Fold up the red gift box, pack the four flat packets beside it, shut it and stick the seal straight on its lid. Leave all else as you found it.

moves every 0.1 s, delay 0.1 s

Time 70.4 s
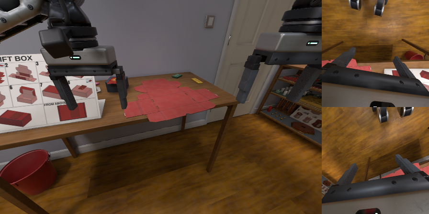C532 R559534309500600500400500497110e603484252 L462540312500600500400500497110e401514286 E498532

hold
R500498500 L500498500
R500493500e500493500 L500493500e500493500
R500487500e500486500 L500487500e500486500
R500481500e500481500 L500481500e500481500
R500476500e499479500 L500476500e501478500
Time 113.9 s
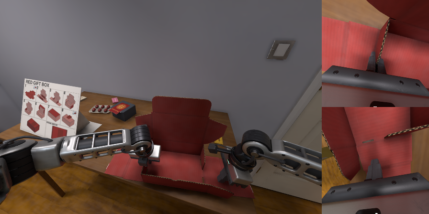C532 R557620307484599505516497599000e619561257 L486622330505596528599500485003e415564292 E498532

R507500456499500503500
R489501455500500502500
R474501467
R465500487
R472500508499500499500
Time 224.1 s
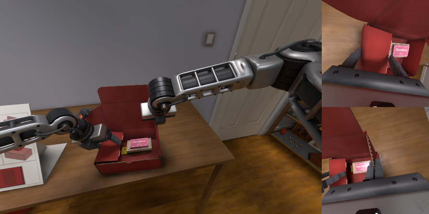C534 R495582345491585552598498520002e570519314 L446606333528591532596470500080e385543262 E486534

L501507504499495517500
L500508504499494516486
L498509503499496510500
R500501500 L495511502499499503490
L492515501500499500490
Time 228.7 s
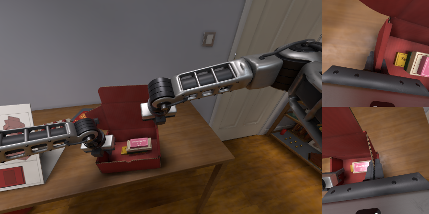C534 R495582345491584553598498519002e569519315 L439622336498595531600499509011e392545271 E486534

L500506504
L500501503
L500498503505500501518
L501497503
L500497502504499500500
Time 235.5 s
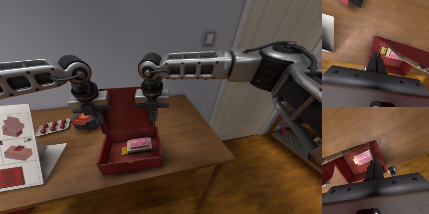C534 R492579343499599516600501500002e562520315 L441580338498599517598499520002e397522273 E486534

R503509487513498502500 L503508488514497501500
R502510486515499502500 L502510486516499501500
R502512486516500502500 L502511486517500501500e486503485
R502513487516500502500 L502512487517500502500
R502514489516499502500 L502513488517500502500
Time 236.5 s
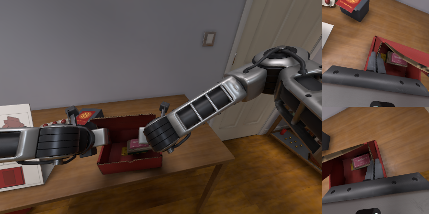C534 R494591331492574567600505506002e561522316 L443590326490573568598494520002e385530263 E486534

R500507497507499501500 L500508496508501501500
R500505498505499501500 L500506498505501500500
R499503499 L500504499502501500500
hold
hold
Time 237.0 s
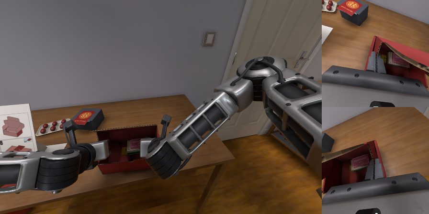C534 R495595330490564577600506508002e557527317 L443594325489563577598494518002e384536262 E486534

R499500500499499500514
hold
R500500500
R500500500500500500500
R500499499
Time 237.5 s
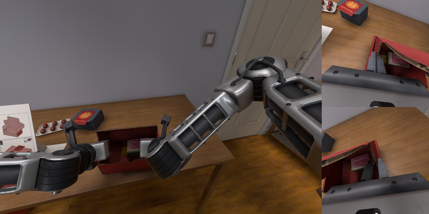C534 R495595330490564576599506509016e557527317 L444594325490562577598494518002e384536262 E486534

R501494493
R503488486
R505486484
R508488487499500499500
R519493494491500498500e526487495
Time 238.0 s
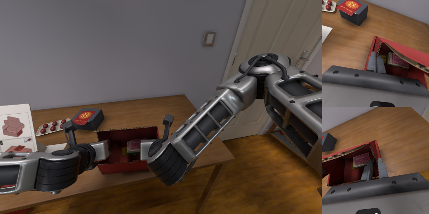C534 R496591325490564576599506509016e557525317 L444594325490562577598494518002e384536262 E486534

R527497500483500499500e548485489
R523497500479500509500e565493482 Le501497501
R512495497477500520500e571503474
R506492496477500524500
R505491496477500525500
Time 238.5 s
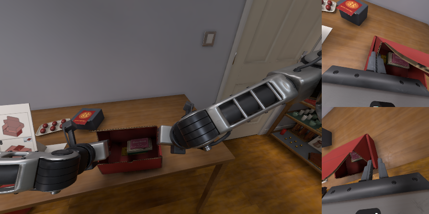C534 R506587323476583551597525505016e583521309 L444593325490562578598494518002e384535262 E486534

R505490496477500526500
R505490496477500526500
R505489496478500525500
R504488496478500525519
R500486498477500526500
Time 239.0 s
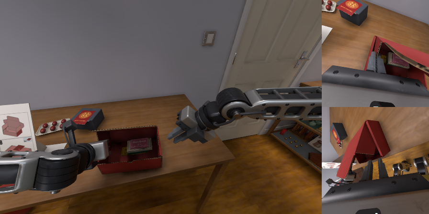C534 R509581320437576517574565485016e610529290 L444593325490562577598494518002e384535262 E486534

R496486500477500526500
R491485502477500525500
R488484503477500525500
R487483503477500526500
R488483504477500526500e493517508
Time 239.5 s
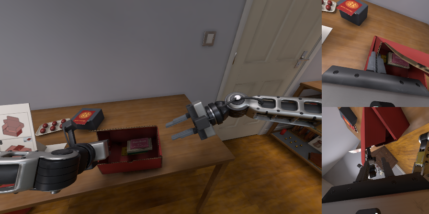C534 R505573321409540492539579453035e614537284 L444593325490563577598494518002e384535262 E486534

R489483505478500526500e490519510
R490483506479500524500e490520509
R495489504487500515500e494514505
R498496502495500506500e498504502
hold
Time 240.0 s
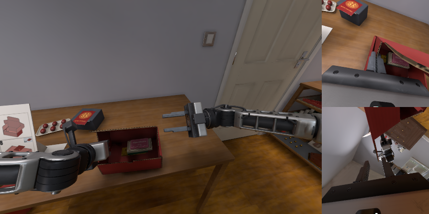C534 R501567324401500486510569428035e610547288 L444594325490562577598494518002e384535262 E486534

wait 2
R500500500
R494500497500501500500
R483501493500503500500
R477501492500503500485
R478501495
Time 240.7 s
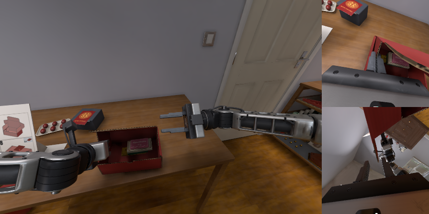C534 R497567322401499488508569428035e609548289 L444594325490563577598494518002e384535262 E486534

R485500498
R493500499
hold
hold
R500500501500500500480
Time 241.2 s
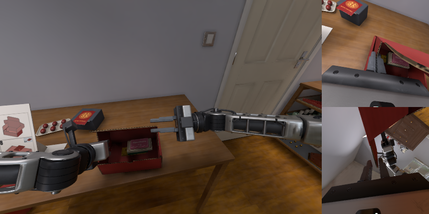C534 R491567321401499489507569428020e606549292 L444594325490563577598494518002e384535262 E486534

hold
hold
hold
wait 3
L500501500500500500514
hold
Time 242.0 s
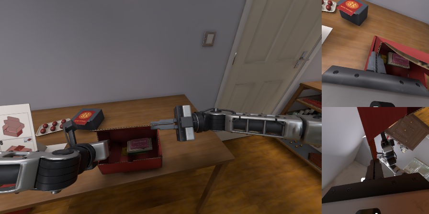C534 R491567321401499489508569428002e606549292 L444594325490563577598494518002e384535262 E486534

hold
hold
L500499499
L501494493
L502488486
L500486483
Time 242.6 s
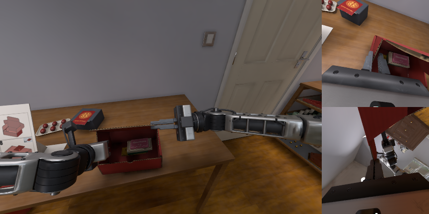C534 R491567321401499489507569428002e606549292 L444593323490563577598494518016e384535262 E486534

R500501499501500500500 L495488485498500500500
R500504496507500500500 L483493490491500499500
R501509493516500501500 L474498492483501497500e484482469
R501516489530500503500 L477502489480505493500e483482463
R502523487543500505500 L486506484480509488500
